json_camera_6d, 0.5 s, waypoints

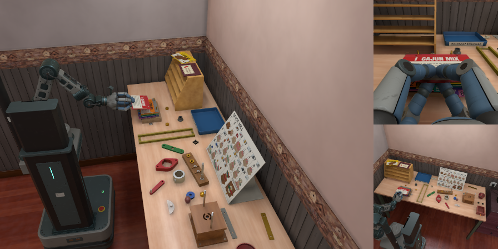R -349 -146 1933, 96 0 28, 4 99 -14, 7, tips 0 -12 157, 12 0 156, 0 13 156, -13 0 156. Base. Camera 1184, 1 -79 -61
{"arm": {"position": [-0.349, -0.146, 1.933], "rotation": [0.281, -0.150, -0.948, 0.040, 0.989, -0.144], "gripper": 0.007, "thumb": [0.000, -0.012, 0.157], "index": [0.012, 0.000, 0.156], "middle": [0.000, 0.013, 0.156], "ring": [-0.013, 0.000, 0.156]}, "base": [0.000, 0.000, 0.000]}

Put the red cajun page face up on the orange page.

{"arm": {"position": [-0.315, -0.150, 1.948], "rotation": [0.281, -0.150, -0.948, 0.040, 0.989, -0.145], "gripper": 0.000, "thumb": [0.000, 0.008, 0.144], "index": [-0.015, -0.002, 0.137], "middle": [0.000, -0.014, 0.138], "ring": [0.015, -0.002, 0.137]}, "base": [0.000, 0.000, 0.001]}
